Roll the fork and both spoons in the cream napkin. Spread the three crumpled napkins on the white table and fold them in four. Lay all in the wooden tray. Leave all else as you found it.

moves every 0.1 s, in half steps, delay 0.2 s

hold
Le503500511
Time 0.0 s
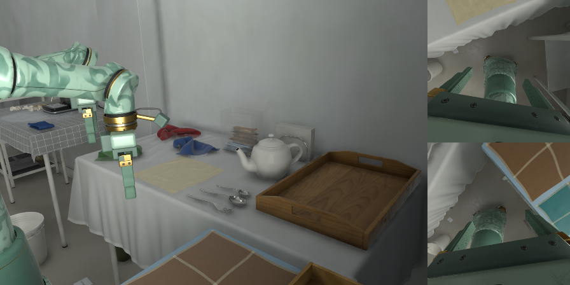C518 R449581419501600499527499404110e398504372 L407572487499600500526500403110e336519500

Le506500528
Le508498538
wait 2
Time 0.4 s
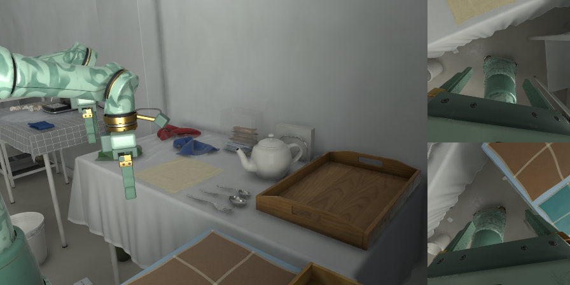C518 R449581419500600499527499404110e399504372 L407572487499600500526500403110e337519503

hold
hold
B501500502
B504499505
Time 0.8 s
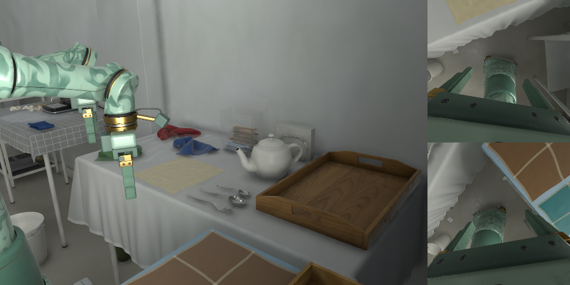C518 R449581419501600499527499404110e399504372 L407572487499600500526500403110e337518506

B508498510
B511498514
B515497518
B518497523
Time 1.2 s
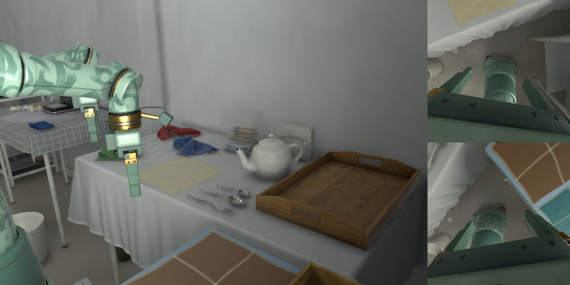C518 R452581422501600500529499404110e401504373 L408572488500600500528500404110e338518506

B521496527
B523496530
B526496533
B528495535
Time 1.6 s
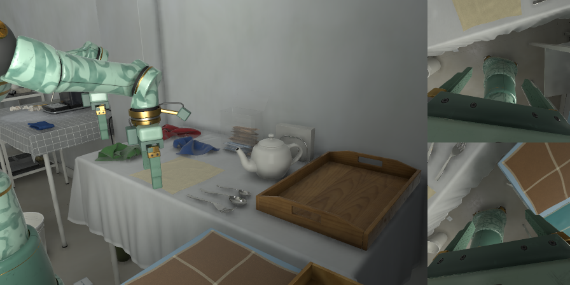C518 R461581431501600499535499406110e413504379 L413572495500600500535500406110e342518507

B530494538
B531495539
B533495540
B533495541
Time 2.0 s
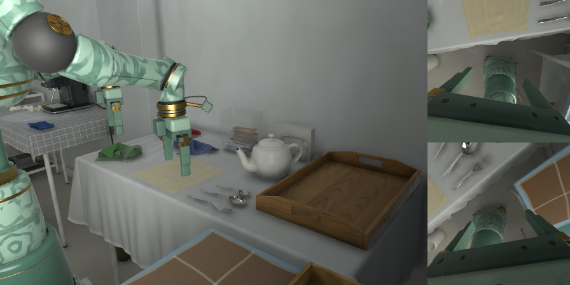C518 R474581447501600500545499411110e431504389 L419572504499600500545500411110e347518509

B532494542
B532494541
R499498499 L499498499 B532495540
B531495539
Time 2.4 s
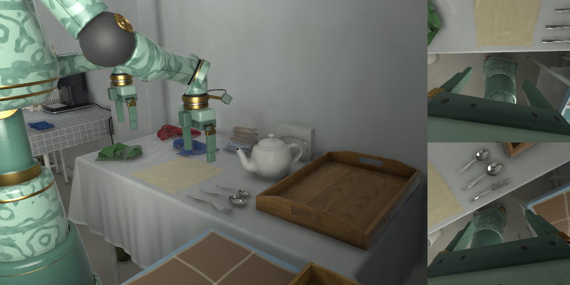C518 R487581466501600500556499417110e451504403 L425572517499600500555500417110e353518512

B529495536
B527495534
B524496531
B522496528
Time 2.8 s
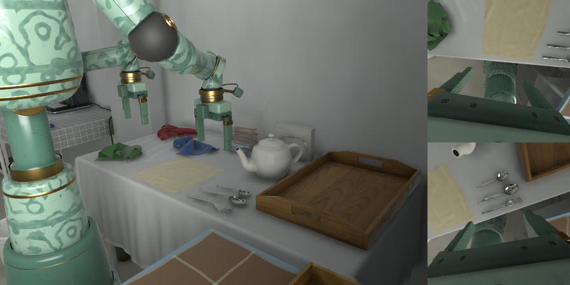C518 R496581485501600500565499424110e469504419 L430572528499600500564500423110e358518516

B520496525
B517497521
B513498516
B509498512
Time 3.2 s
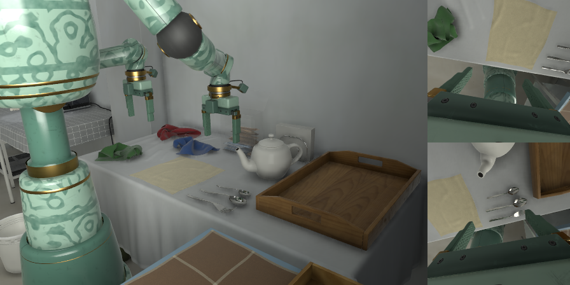C518 R502581499501600500571499429110e480504432 L432572537499600500570500429110e362518518

B506499508
hold
hold
hold
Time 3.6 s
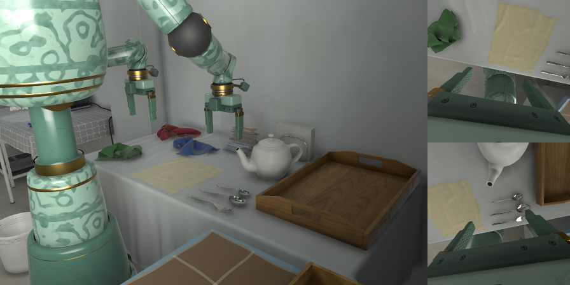C518 R503581505501600500573499432110e485504438 L432572540499600500572500431110e363518520

hold
R500498500 L500498500
Re506512494 L500498500e503516494
R500498500e510524490 Le505528489
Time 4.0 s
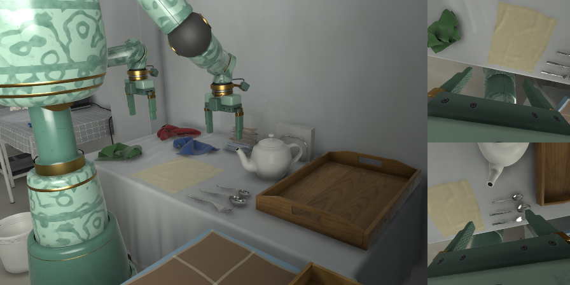C518 R503581504501600500573499432110e485504438 L432572540499600500572500431110e363518520

Re511530488 Le507536487
Re511526491 Le510532487
R500500500e508524494 Le510528487
Re507518496 L500500500e507522490
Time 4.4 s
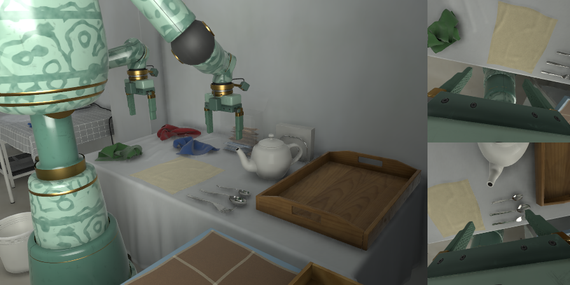C518 R503580504501600500573499432110e486508436 L432572540500600500572500431110e364523518

hold
hold
hold
hold
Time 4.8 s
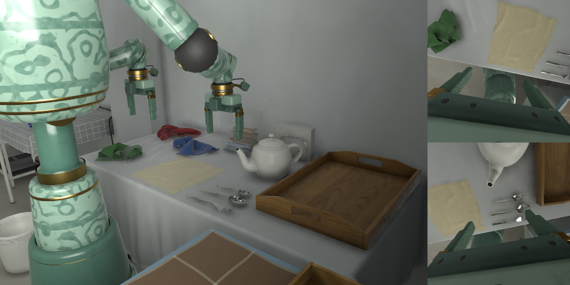C518 R503580504501600500573499432110e488512435 L432572540500600500572500431110e365528516

R499500499500498500496 L497500500500502500495
R499498499500496500491 L497498500500504500491
R498496496500492500500 L496496502500508500500
R498494496500490500496 L494494503500510500495
R497492494500486500500 L493490504500514500500
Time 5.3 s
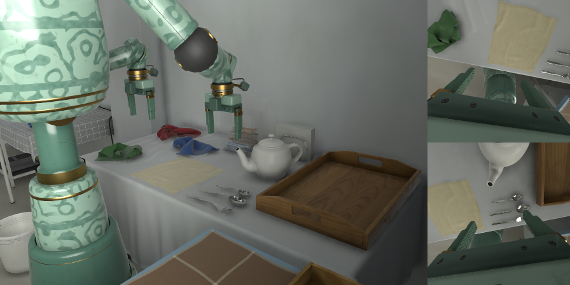C518 R503580504501600500574499433101e488511435 L432572540500600500572500430101e365528517

R498490493500482500495 L490488504500518500495
R498488490500480500500 L490488504500522500500
R497486492500478500496 L489486506500524500495
R497484492500474500500 L487484507500526500500
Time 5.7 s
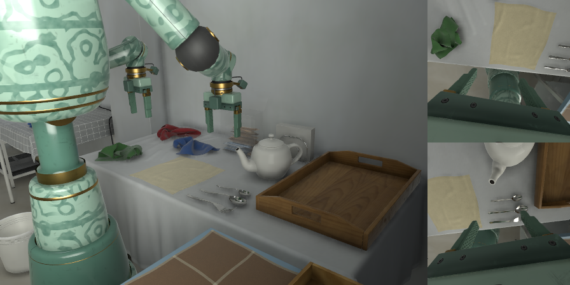C518 R503579503501600500581499441092e489511434 L430570541500600500564500423091e364528517

R498484490500472500495 L486484506500526500496
R497484489499470501500 L485484507500528500500
R495482487499468501496 L483482509500532500495
R495482487500466500500 L483480509500534500500
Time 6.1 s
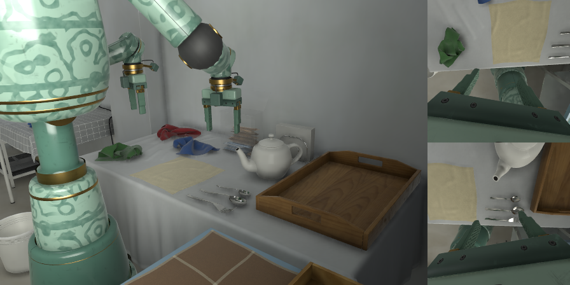C518 R502576501501600500590499457083e491509431 L428567542500600500548500412082e362528519

R495482487500466500496 L483480509500534500495
R495480485500466500500 L483480509501536501500
R497478486500464500495 L483478509501536501496
R497480486500464500500 L482478507500536500500
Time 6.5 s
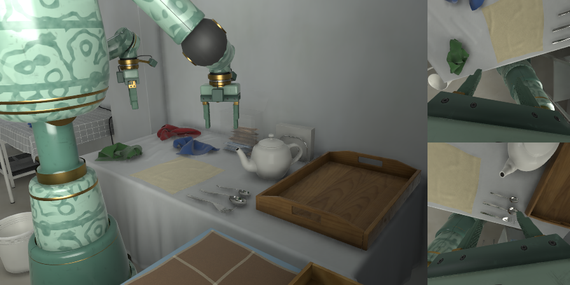C518 R502572499501600500598499480075e493508428 L424563544500600500525500403072e359528521

R495480487500464500496 L480480509499536501495e489500517
R494480486499464501500 L482480510500536500500e484496531
R494480486499464501495 L485478510500536500495e478492546
R497480486500466500500 L483478509500536500500e474486559
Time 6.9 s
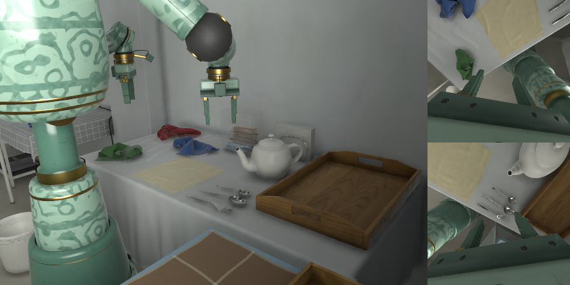C518 R501567496501600500600499507066e495505424 L421558546500600500498500400063e357528524

R497480486500466500496 L482480510500536500496e472482567
R497482486500466500500 L483480509500534500500e473478566
R495482487500468500496 L483480509499532501495e476476560
R497482489500470500500 L485482507499530501500e479474554
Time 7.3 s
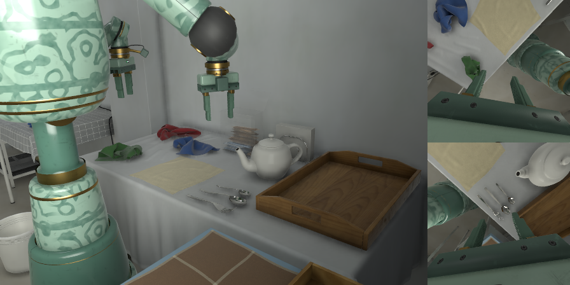C518 R500563493501600500594499533057e497503421 L417554549500600500471501404054e351526535

R497484489499472501495 L486482509500528500495e480474550
R496486490499474501500 L487484507500526500500e481476546
R497486492500476500496 L487486505500524500495e484476540
R498486493501478501500 L490488504500522500500e487480531
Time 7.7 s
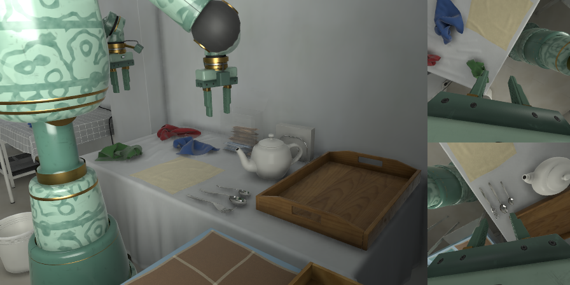C518 R499560490500600500584500554048e499500418 L414550550500600500450500413044e347520547

R498488493500480500495 L490488504500520500496e489482526
R498492493500484500500 L492490503500516500500e492484520
R497494494500488500496 L493492504500512500495e492486517
R498494496500492500500 L497494503500508500500e496488516
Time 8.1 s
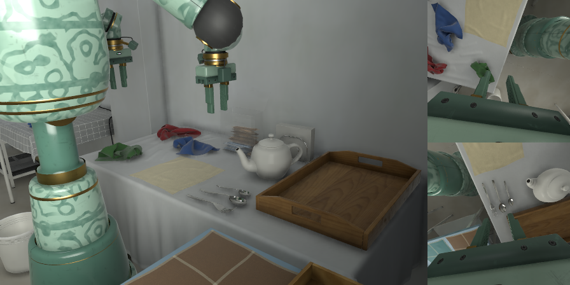C518 R499557489500600500574500567039e500499417 L412547551500600501436501423035e344516554

R500496497500494500500 L497496500497506500500e497490514
hold
L500498500500500500500
hold
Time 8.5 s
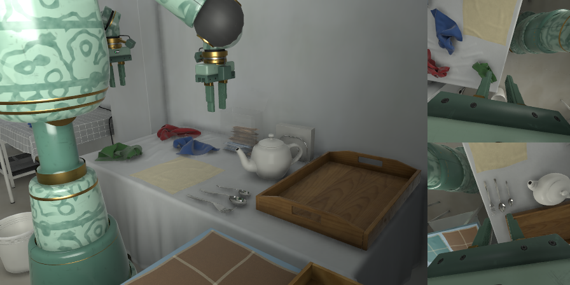C518 R498556488500600500569500572035e500498416 L411546552500600500431500428030e342513558

hold
hold
R499504501 L500506500e496492516
R499514501e507506501 L500514500e494486536
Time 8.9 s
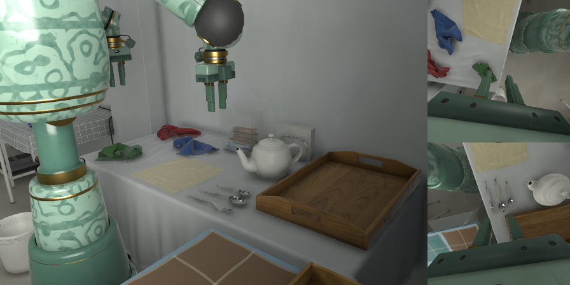C518 R498556488500600500569500572035e500498416 L411546552500600500431500428030e342513558

R499526499e510514501 L499524501e495490543
R499536499e511524500 L500534500e495500540
R500542500e510532501 L500544500e496510533
R500552500e507538501 L499552499e496518527
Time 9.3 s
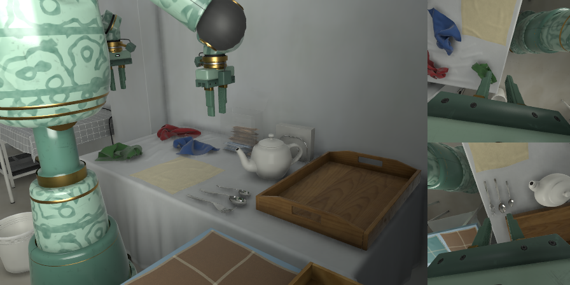C518 R498560488500600500569500572035e501500416 L411550552500600500431500428030e342511564

R501552499e506538503 L499552499e499522521
R500546500e507538501 L500546500e499524518
R500542500e507538501 L500540500e500526517
R499542499e507538501 L500540500e502528516
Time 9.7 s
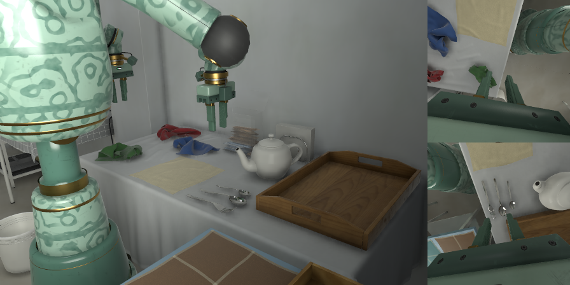C518 R498571488500600500569500572035e503507416 L410561552500600500431500428030e341515570

R499542499e507538501 L500542500e503530514
R500540500e507538501 L500542500e503530514
R500540500e507538501 L500540500e502530513
R500540500e507538501 L499540499e502530513
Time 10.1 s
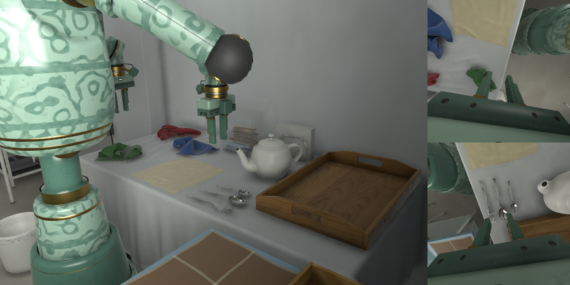C518 R498580488500600500569500572035e504516416 L411570552500600500431500428030e342521573

R499542499e506540503 L499542499e502532513
R499542499e507540501 L500542500e503532511
R500542500e507538501 L500542500e505532513
R500542500e507540501 L500542500e505534513
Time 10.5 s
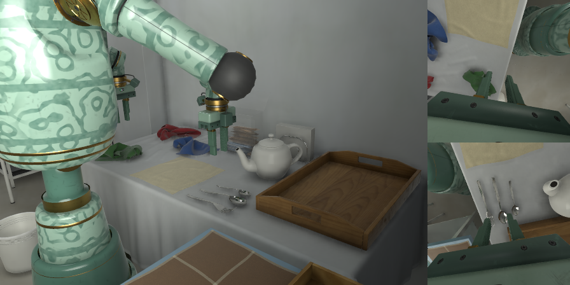C518 R498589488500600500569500572035e505524417 L410579552500600500431500428030e342528576

R500540500e507538501 L500538500e505534513
R500540500e507538501 L499540499e505532513
R499540499e509538503 L500540500e505532513
R499540499e509538503 L500542500e505532513
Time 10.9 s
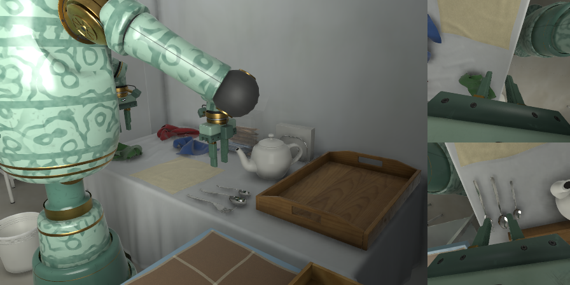C518 R498598488500600500569500572035e507532417 L411588552500600500431500428030e343535578

R500540500e509538503 L500540500e506532514
R500538500e510536501 L499538499e506530517
R501530499e513534501 L500530500e507526518
R501520499e510524501 L500522500e507518518
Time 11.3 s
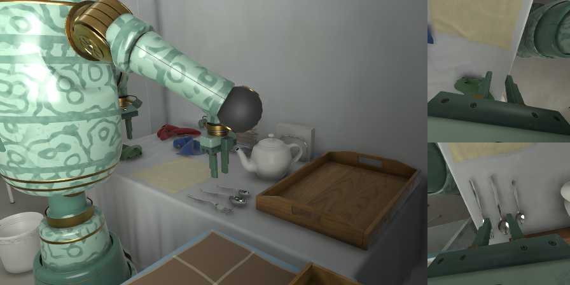C518 R498607488500600500569500572035e509540417 L411597552500600500431500428030e344542581

R500510500e507510501 Le505504513
hold
R499500499
hold
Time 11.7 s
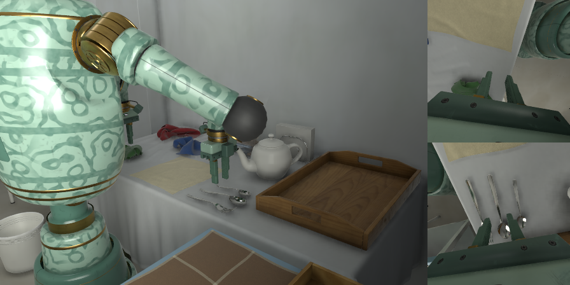C518 R498611488500600500569500572035e511545418 L411601552500600500431500428030e346545585

hold
R500506500
R500512500500500500496
R500522500
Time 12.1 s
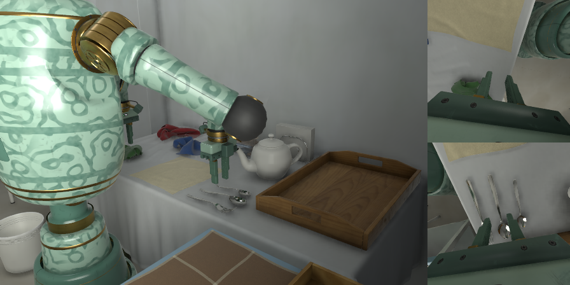C518 R498611488500600500569500572035e511545418 L411601552500600500431500428030e346545585

R500530500500498500500
R500534500
R500536500500498500497
R500534500500498500500 L499500499
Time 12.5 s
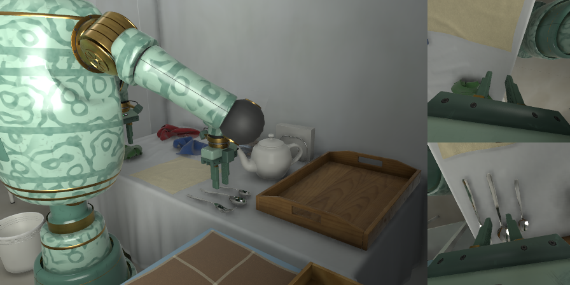C518 R499616488500600500568500573031e510547418 L411601552500600500431500428030e346545585

R500532500
R500524500500498500500
R500516500
hold
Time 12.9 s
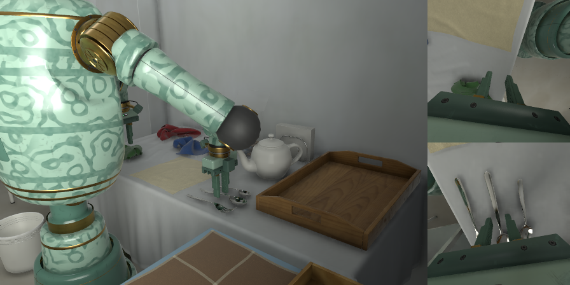C518 R499623488500600500568501574028e508550419 L411601552500600500431500428030e346545585

R499502499501500499497
R499500499501500499497
R500500500500500500500
hold
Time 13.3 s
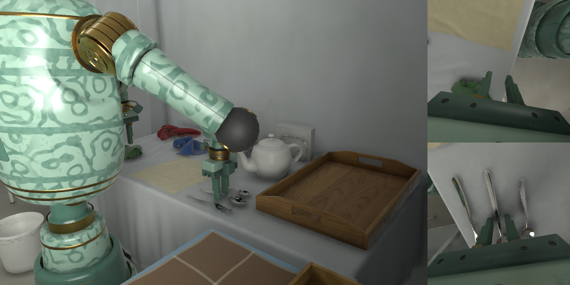C518 R499625488500600500567500574025e507551419 L411601552500600500431500428030e346545585

R500498500
hold
hold
hold
R500500500500500500496
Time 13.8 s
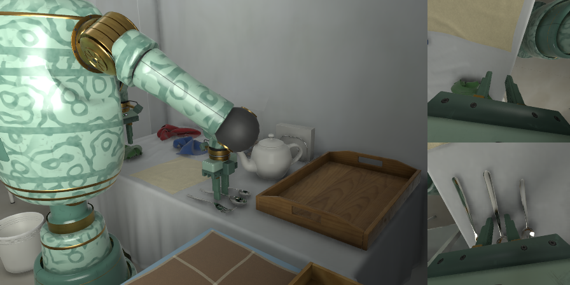C518 R499625488500600500567500574025e507551419 L411601552500600500431500428030e346545585

hold
R500500500500500500496
R500500500500500500496
R500498500500500500496
R499498499500500500496
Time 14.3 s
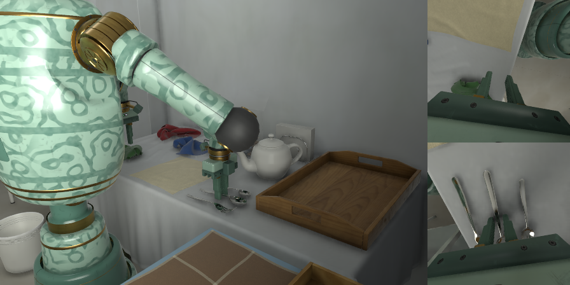C518 R499625488500600500567500574019e507551419 L411601552500600500431500428030e346545585

R499500499500500500496
R500500500500500500496
hold
R500500500500500500497
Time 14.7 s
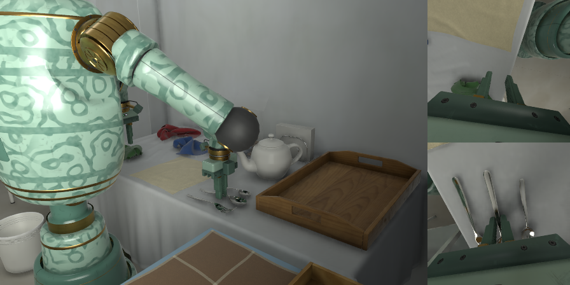C518 R499625488500600500567500574011e507551419 L411601552500600500431500428030e346545585

hold
hold
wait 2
R496490502
R493480504
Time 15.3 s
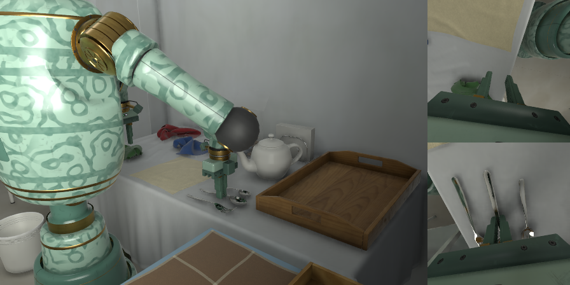C518 R499625488500600500567500574006e507551419 L411601552500600500431500428030e346545585

R490470510
R485464516
R483466520
R478474523
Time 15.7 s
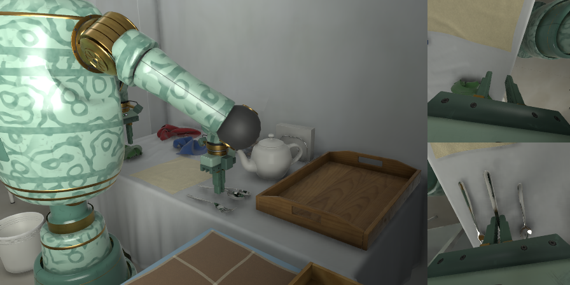C518 R497620489500600500567500574006e508550420 L411601552500600500431500428030e346545585

R470486529
R461494538
R450498549
R439500561
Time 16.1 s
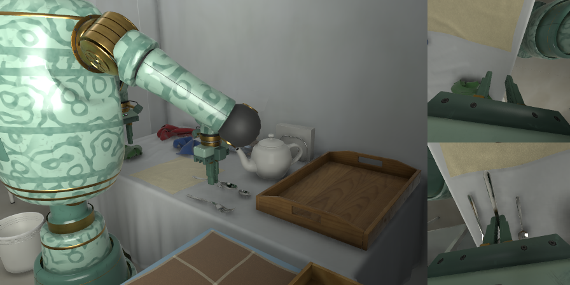C518 R492616495500600500567500574006e509551425 L411601552500600500431500428030e346545585

R428500569
R422498572
R421498574
R424498574
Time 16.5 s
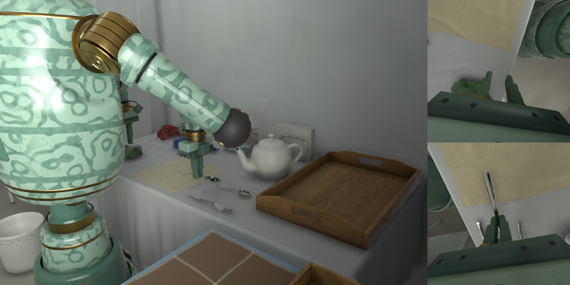C518 R478616509500600499567501574006e505556440 L411601552500600500431500428030e346545585

R429498568e454518577
R435496562
R447498549
R460498536
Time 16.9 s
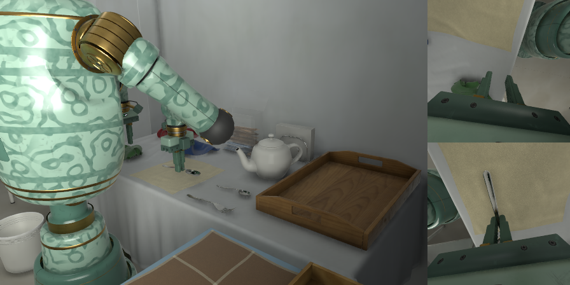C518 R463616524500600499567501574006e497560459 L411601552500600500431500428030e346545585

R472504523
R483510515
R486516512501502501500
R487522510
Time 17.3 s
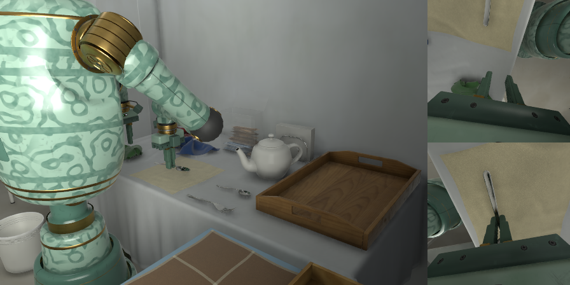C518 R455617531500600499567501574006e490561468 L411601552500600500431500428030e346545585

R489524509500502500500
R493524507501502499500
R494520506501502499500
R496514502
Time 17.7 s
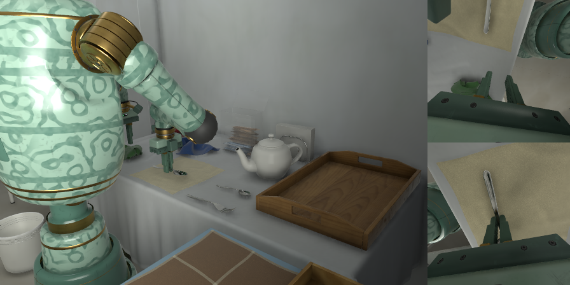C518 R453622534500600499568501573006e486563470 L410601552500600500431500428030e346545585

R497506500
hold
hold
R500498500500500500524
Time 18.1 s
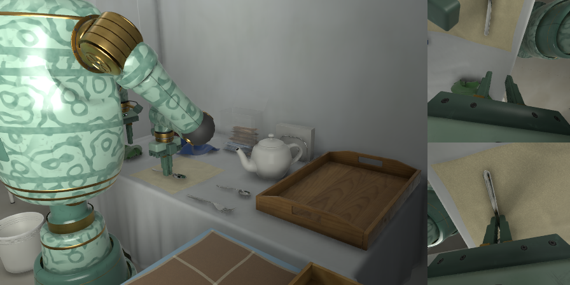C518 R452624534500600500569500573006e484564470 L411601552500600500431500428030e346545585

hold
hold
hold
hold
hold
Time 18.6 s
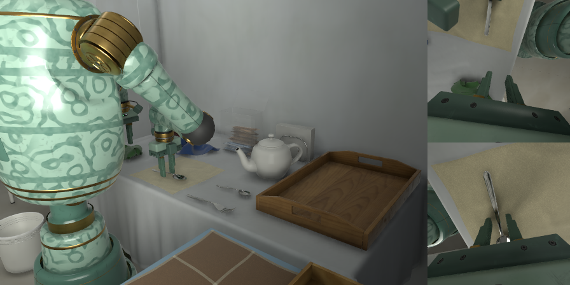C518 R452624534500600500569500573030e484564470 L410601552500600500431500428030e346545585

R500492497
R501482496
R504472493
R505466491
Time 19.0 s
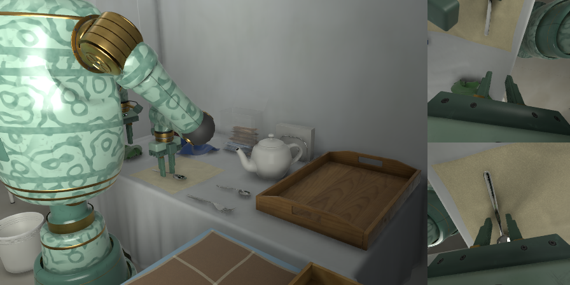C518 R452624534500600500569500573030e484564470 L410601552500600500431500428030e346545585

R505470489
R508476486
R512488479
R520496467
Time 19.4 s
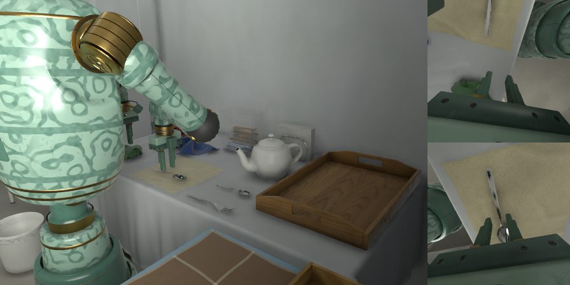C518 R453617532500600500569500572030e488562470 L411601552500600500431500428030e346545585

R530500448
R540500435
R548500424e538498420
R556500415
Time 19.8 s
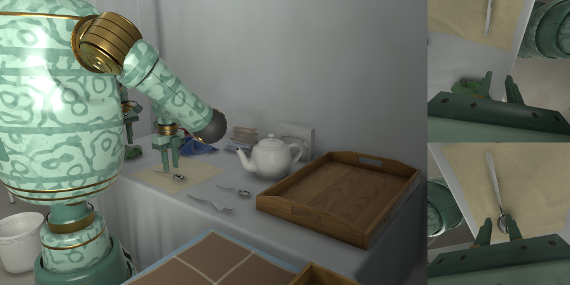C518 R457616525500600500569500573030e493561463 L410601552500600500431500428030e346545585

R560502408
R562502407
R560500408499498501500
R559500412
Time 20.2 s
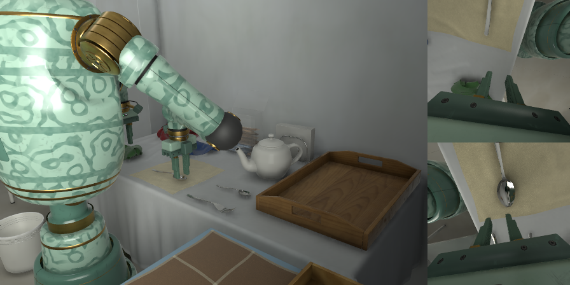C518 R469616508500600500569500573030e502559444 L410601552500600500431500428030e346545585

R553500421
R544500431
R533500448
R525502466
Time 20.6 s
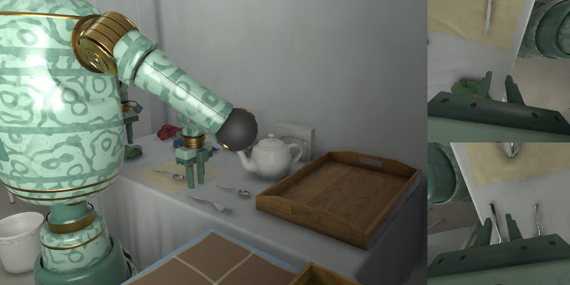C518 R481616489500600500568500573030e507552423 L411601552500600500431500428030e346545585

R514506480
R508512489500500500497
R504518493
R504524493
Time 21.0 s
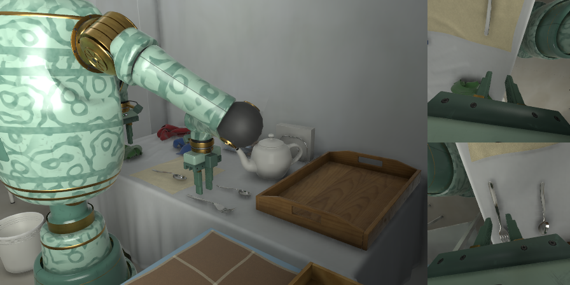C518 R486616481499600500568501573030e508547414 L410601552500600500431500428030e346545585

R503528494
R503528497
R501522499
R500514497
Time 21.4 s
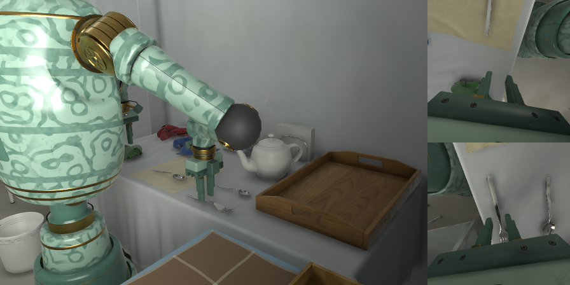C518 R487621479499600500568501573027e507548413 L411601552500600500431500428030e346545585

hold
hold
hold
hold
